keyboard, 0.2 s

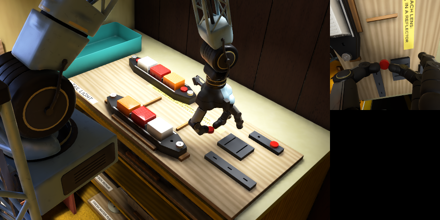R 179 738 900, 4 100 3, 86 -5 51, 19, tips 0 -24 158, 30 97 176, 0 19 160, -30 96 176. Base. Camera 827, 2 60 80, 100 -4 0

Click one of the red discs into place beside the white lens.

> a54 s10 q5 x15
